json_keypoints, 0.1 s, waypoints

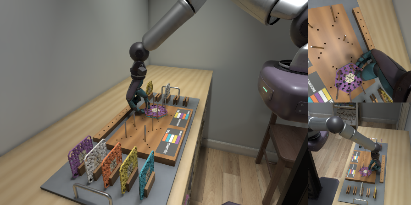R 552 -61 60, -46 -27 -85, 73 43 -53, 14, tips 15 32 125, 24 61 126, 7 61 125, -10 41 64, -22 40 57. Base. Camera 277 588 421, 30 -85 -43, -94 -34 0
{"arm": {"points": [606.8, -29.0, 161.6, 539.1, -68.8, 69.3, 564.2, -54.1, 50.9], "thumb": [15.2, 31.8, 124.8], "index": [23.6, 61.3, 125.5], "middle": [6.6, 61.2, 125.4], "ring": [-9.9, 41.2, 63.7], "little": [-22.0, 40.4, 57.3]}, "base": [0.0, 0.0, 0.000]}

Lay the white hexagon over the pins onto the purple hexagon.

{"arm": {"points": [612.9, -25.7, 174.0, 544.7, -65.5, 82.1, 569.5, -50.9, 63.7], "thumb": [15.2, 31.1, 124.8], "index": [23.6, 61.4, 125.5], "middle": [6.1, 61.1, 125.4], "ring": [-10.0, 41.4, 64.1], "little": [-21.7, 40.1, 58.7]}, "base": [-0.2, 0.2, 0.000]}
